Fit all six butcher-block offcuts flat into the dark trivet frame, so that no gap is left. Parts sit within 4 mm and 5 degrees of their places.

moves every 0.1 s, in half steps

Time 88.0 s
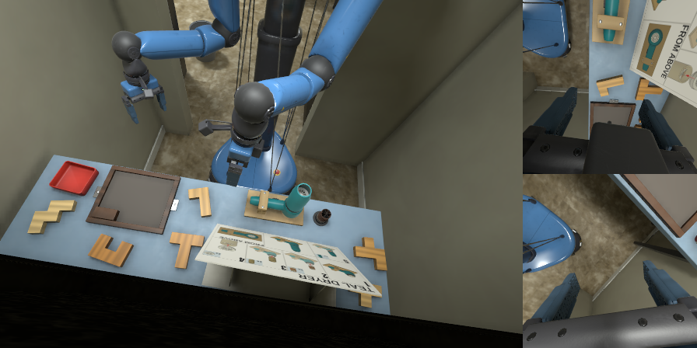C562 R425672391500599484428489431094e487628450 L502641329489599493479491403094e554612391

hold
R504498497 L502500502500502500500
R507496493 L504502503498506500500
R522490481 L515506508494518499500
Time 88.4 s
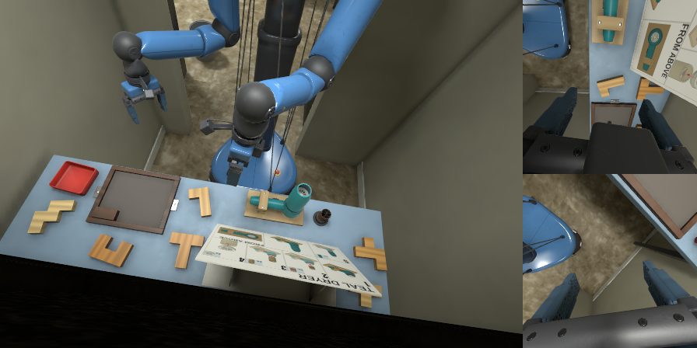C562 R426671390500599484428489431094e487627450 L503642329489599492475490404094e555613392

R540480467 L528510514490532499500
R564470461 L539516521486546498500
R584462463 L548520524481558496500
R596462481 L554522527479564495500
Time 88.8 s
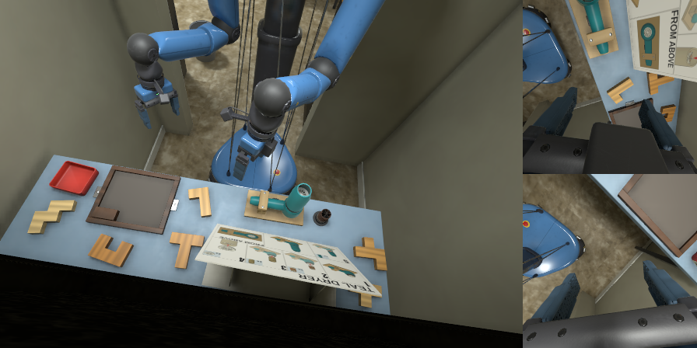C562 R439666383500599484428489431094e487627453 L510645333487598486447481418094e562619400

R602462507 L556524529477566493500
R597468530496514497500 L554524529477564491500
R586478541489534495500 L552522530477564491500
R573492551483548494500 L546520526479558491500
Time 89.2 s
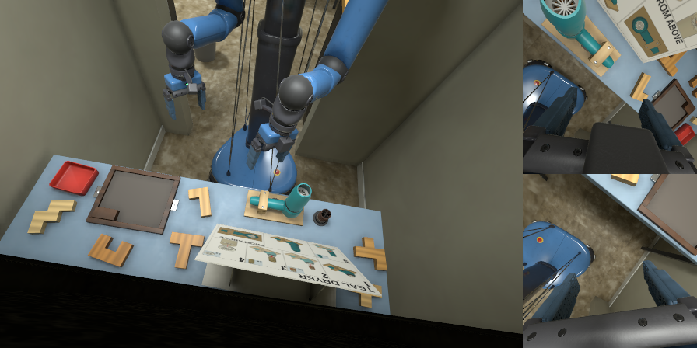C562 R462659388498598479418486445094e490623470 L524651340482595475411474463094e574626414

R560506561481556490500 L539516521483546490500
R546514561481552490500 L528512514487532492500
R531518552483544490500 L513508508493518495500
R517516536489530491500 L504504501497508496500
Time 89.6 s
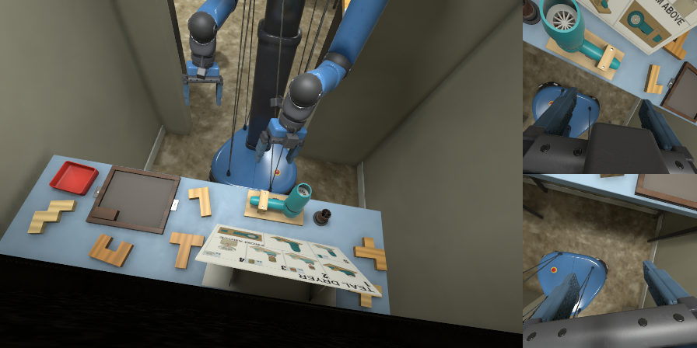C562 R471662401495594468403487479094e490610496 L529653343481594471404476484094e580627422

R509510519495516495500
R503506506498508498500 L500500498
hold
hold
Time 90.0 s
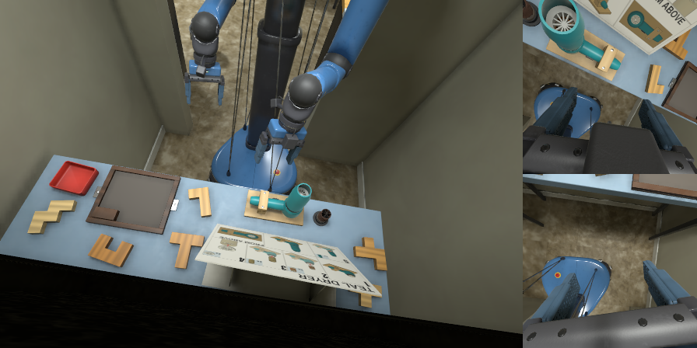C562 R471663402494594466402488485094e489607501 L529653342482594471404477485094e580627422

hold
hold
hold
L504498497
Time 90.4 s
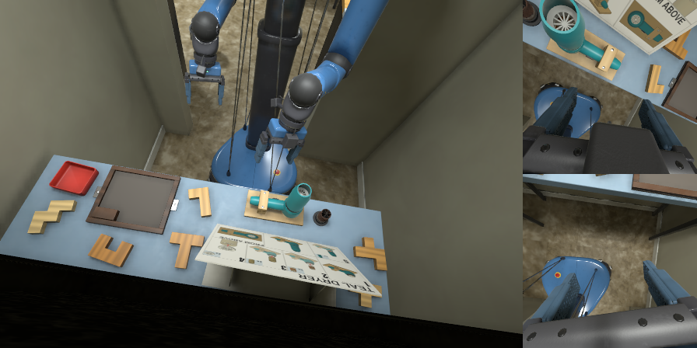C562 R471663402494594466402488485094e489607501 L529653342482594471404477485094e580627422

L511494492500502500500
L528486480498504498500
L544478470497504496500
L561470460497506496500
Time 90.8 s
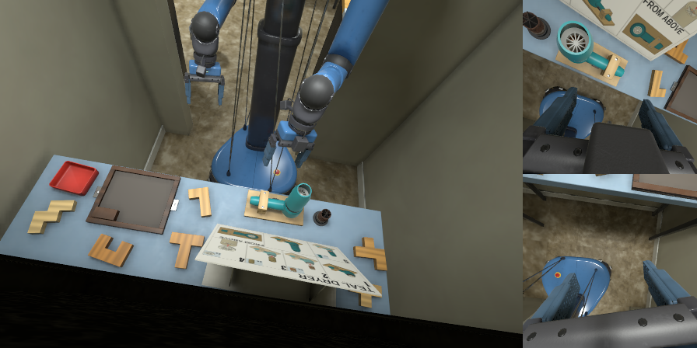C562 R471663402494594466402488485094e489607501 L536649337482594471403478488094e580627420

L572466452495508495500
L578470447495508493500
L580478447495508493500
L582486447497508492500
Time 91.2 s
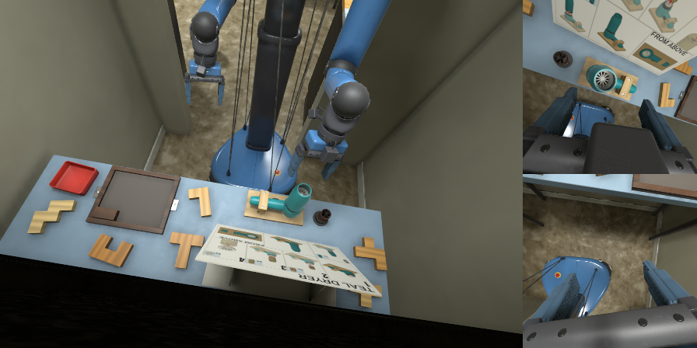C562 R471663402494594466402488485094e489607501 L554644326485594468402482495094e581626413

L582492447497510492500
L582496445495510493500
L582498445495508493500
L582500445495508495500
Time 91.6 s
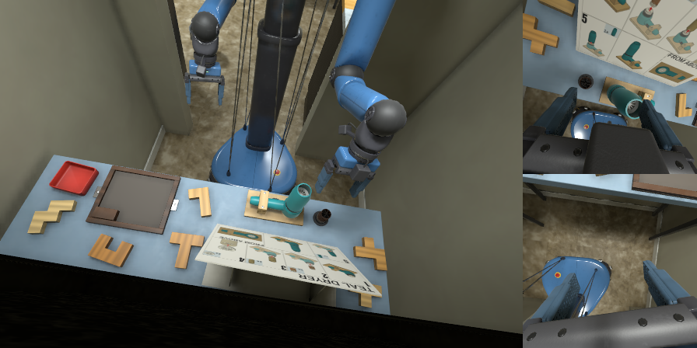C562 R471663402494594466402488485094e489607501 L571643313487593467401487503094e584624405

L582500445495508493500
L584498445495508493500
L584498445495508493500
L582500447497508492500
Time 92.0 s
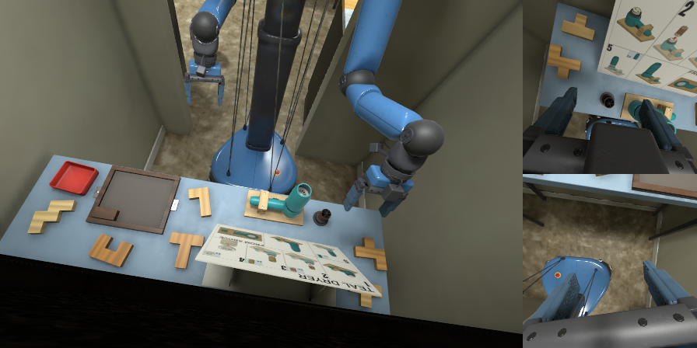C562 R471663402494594466402488485094e489607501 L590643301489593465401492510094e589621396

L582500447497508492500
L582498447495508493500
L578498447495508493500
L567500455497508492500
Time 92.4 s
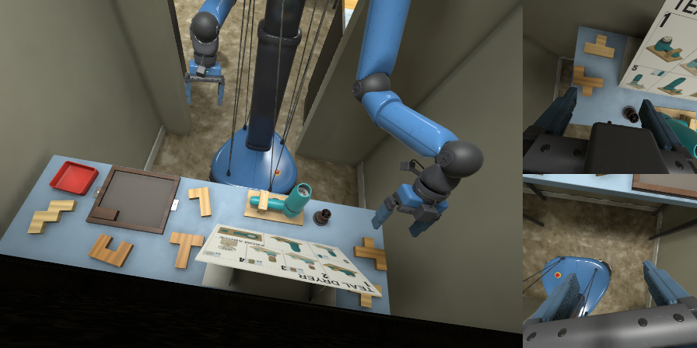C562 R471663402494594466402488485094e489607501 L607643289491593463401497517094e595615386

L554500465497506494500
L533498477
L515498490
L504498498
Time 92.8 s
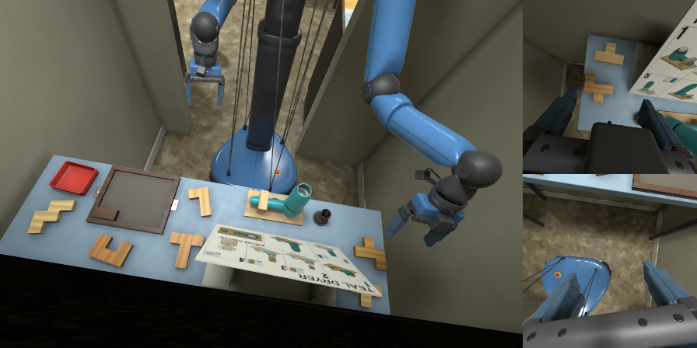C562 R471663402494594466402488485094e489607501 L614643285492592462402499518094e599612381

hold
hold
L500500500
hold
B504501500
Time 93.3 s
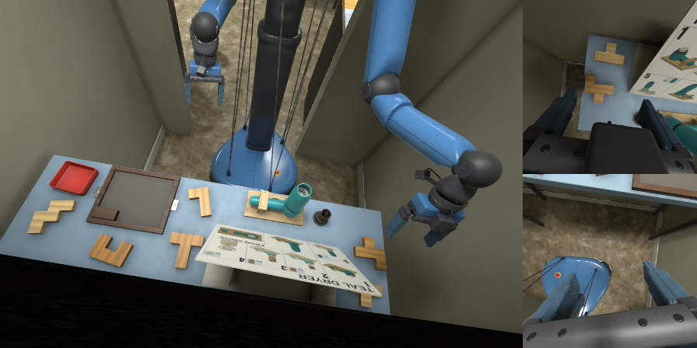C562 R471663402494594466402488485094e489607501 L614643285492592462402499518094e599612381

B512502500
B521503500
B527504500
B531505500
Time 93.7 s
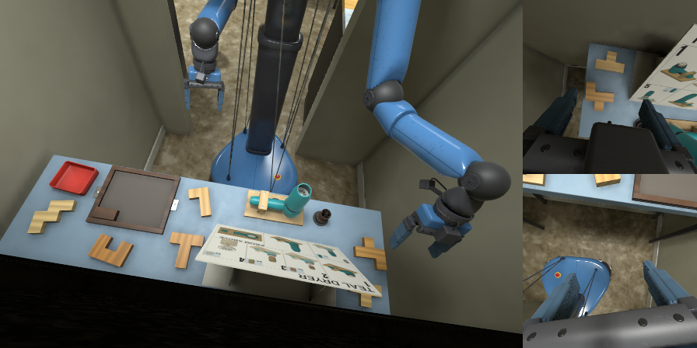C562 R472663393494594466402488485094e490607493 L614642276492592462402499518094e599612373

B534506500
B534506500
B531505500
R501498506 B526504500
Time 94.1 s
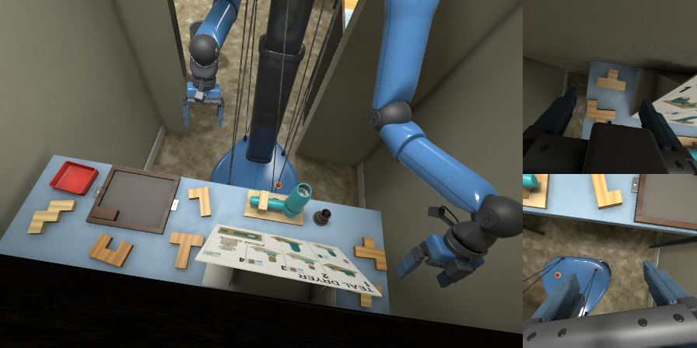C562 R473663377494594467402488485094e491607478 L615643260492592462402499518094e600612358

B521503500
B513502500
hold
hold
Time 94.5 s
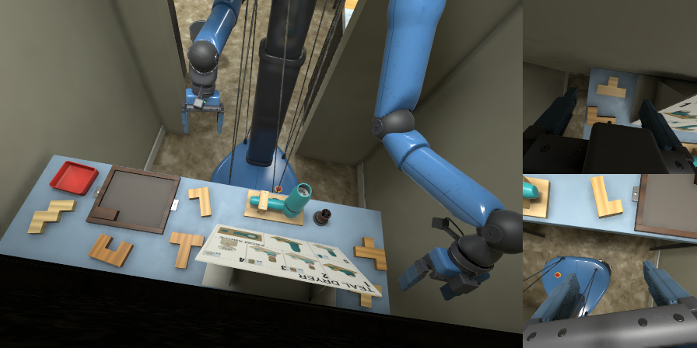C562 R473663372494594467402488485094e491607471 L615644255492592463402499518094e601612352

hold
hold
hold
hold
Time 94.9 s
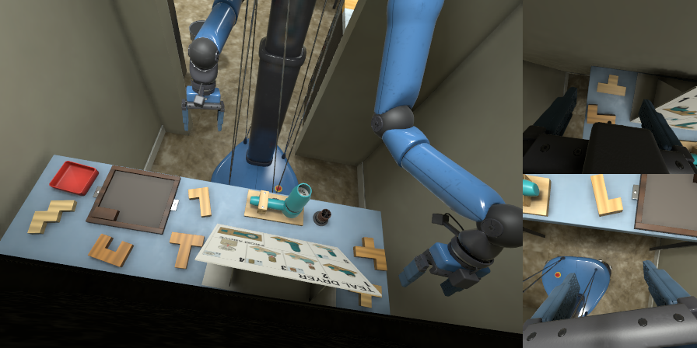C562 R473663374494594466402488485094e491607472 L615642257492592462402499518094e601612353

hold
hold
hold
hold
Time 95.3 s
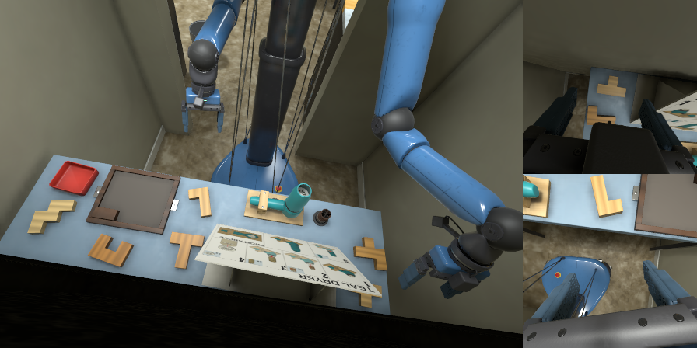C562 R473663373494594466402488485094e491607472 L615643256492592462402499518094e601612352

hold
R500506500e500508500 L500506500e500508500
R500520498e500520500 L500520498e500520500
R500532498e500532500 L500534498e500532500
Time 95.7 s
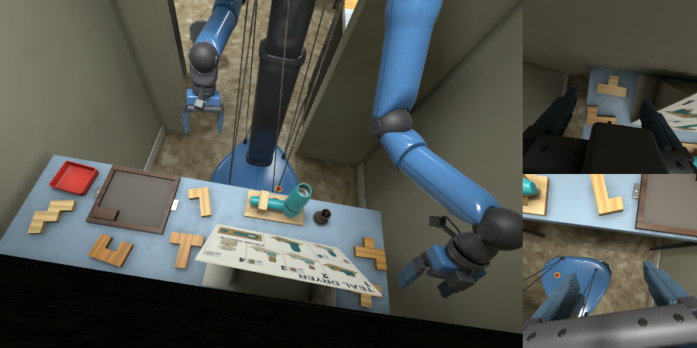C562 R473665373494594466402488485094e491609472 L615645256492592462402499518094e601614352

R500542500e500538500 L500544500e500540502
R500552500e500542500 L500552502e498544502
R500548502e500542500 L500546502e500542502
R500542502e500540500 L500542500e500540500
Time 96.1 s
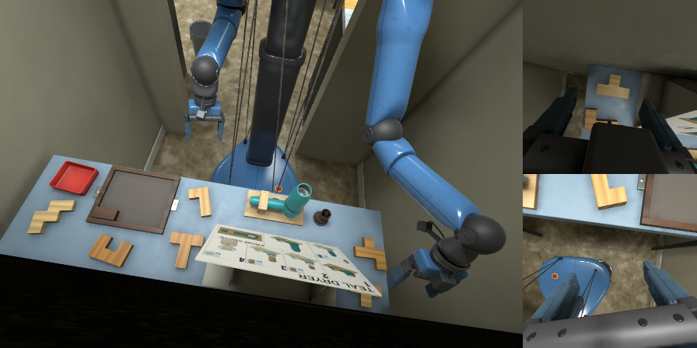C562 R473677373494594466402488485094e491617472 L615657256492592462402499518094e600623353

R500538500e500540500 L500536500e500540500
R500538500e500540500 L500536500e500540500
R500538500e500540500 L500538500e500540500
R500538500e500540500 L500540500e500540500
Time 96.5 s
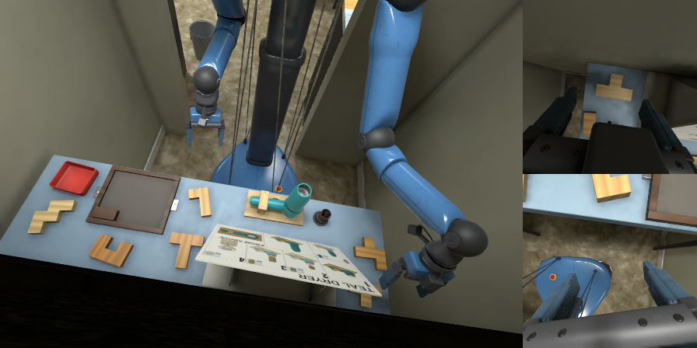C562 R473685373494594466402488485094e491626472 L615665256492592462402499518094e600632353

R500538500e500540500 L500540500e500540500
R500540500e500540500 L500540500e500540500
R500540500e500540500 L500540500e500540500
R500538500e500540500 L500538500e500540500
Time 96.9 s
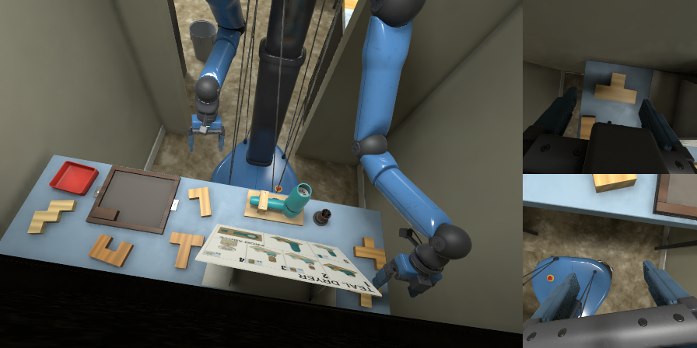C562 R473693373494594466402488485094e491635472 L615673256492592462402499518094e600641353

R500534500e500540500 L500534500e500540498
R500524500e500538500 L500524500e501536496
R500512500e500522500 L500510500e502520498
hold
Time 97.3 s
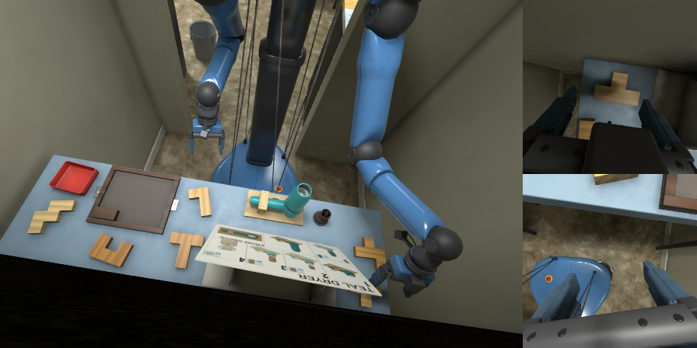C562 R473699373494594466402488485094e491643472 L615679256492592462402499518094e601648352

hold
R500500502
hold
R500500500 L500502500500500500460
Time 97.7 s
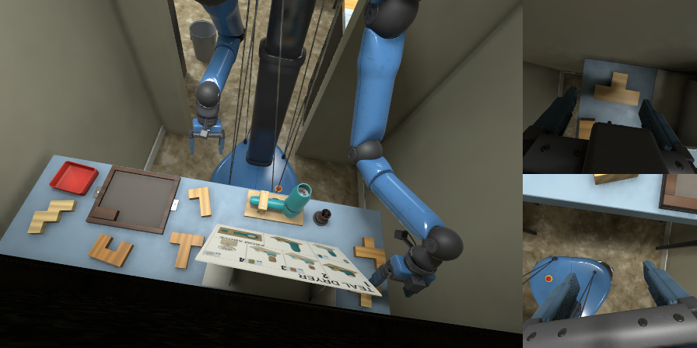C562 R473698373494594466402488485094e491642472 L615679256492592462402499518094e601648352

L498504498500500500460
L493508495500500500460
L486522484
L479538475500500500466
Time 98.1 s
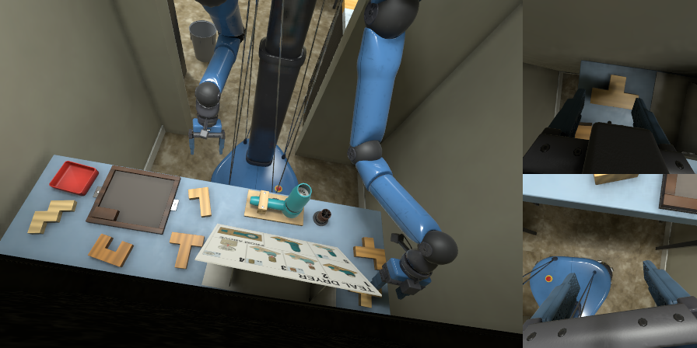C562 R473698373494594466402488485094e491642472 L613682254492592462402499518064e600647352

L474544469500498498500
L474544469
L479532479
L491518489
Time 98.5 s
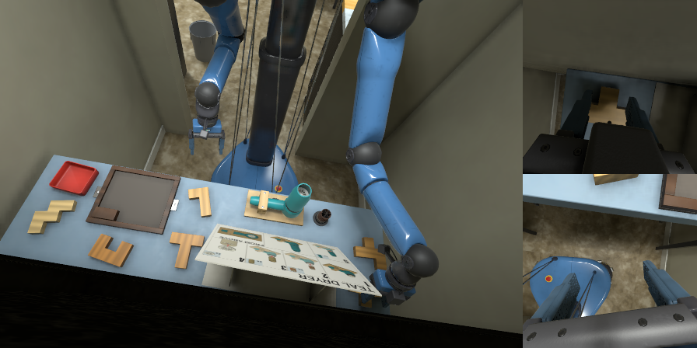C562 R473699373494594466402488485094e491642472 L608691248493592462402500517052e598645349

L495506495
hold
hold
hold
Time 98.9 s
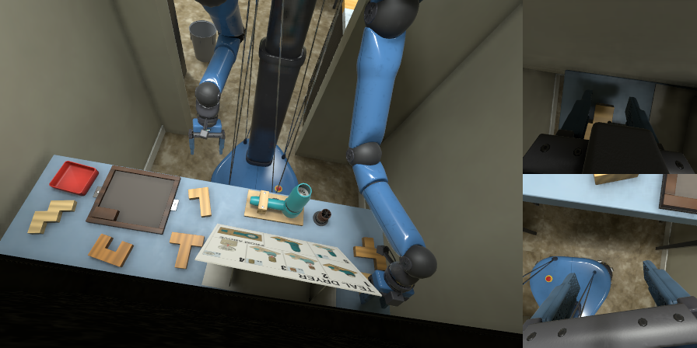C562 R473699373494594466402488485094e491642472 L608691248493592462402500517052e597645348

L503504508
L504506518
L507508525
L508508529500498500500
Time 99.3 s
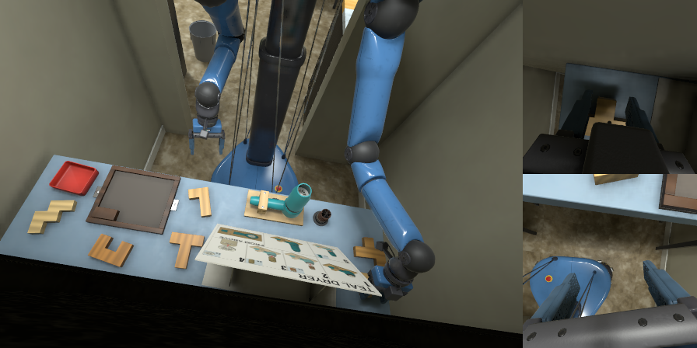C562 R473699373494594466402488485094e491642472 L609692251493592462402500517052e597647351

L507506525
L505510520
L503520510
L502530504
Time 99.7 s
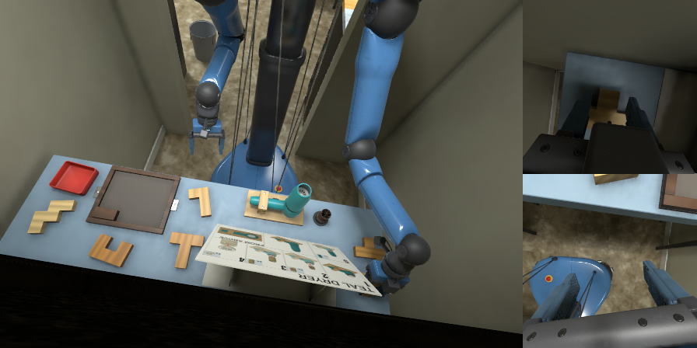C562 R473699373494594466402488485094e491642472 L610695255494592462401500517052e597650355

L500530500
L500526500
L500516500
L500508500
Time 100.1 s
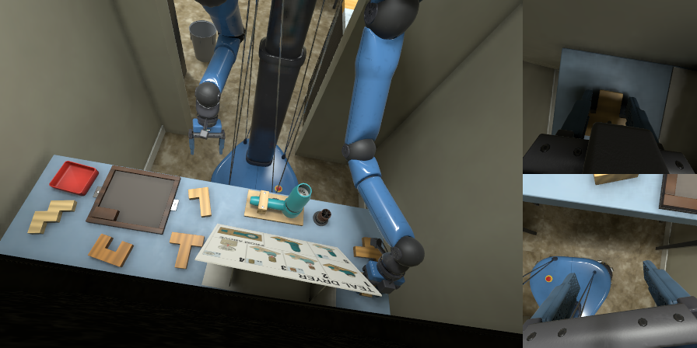C562 R473699373494594466402488485094e491642472 L610701255494592462401500517052e597650356

L500504500
hold
hold
L500498500500500500460
L500498500500500500460
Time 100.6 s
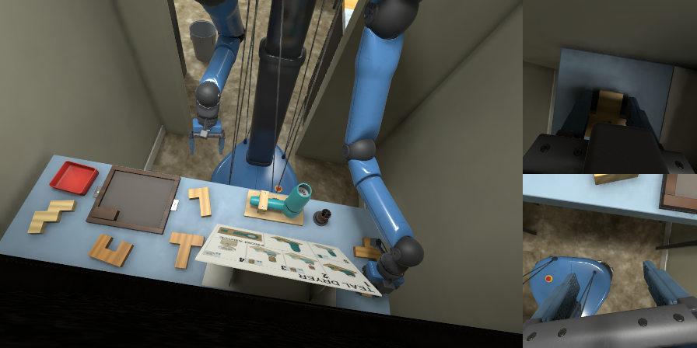C562 R473699373494594466402488485094e491642472 L610701255494592462401500517052e597650356

L500500500500500500460
L500500500500500500460
L500500500500500500465
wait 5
L500492500
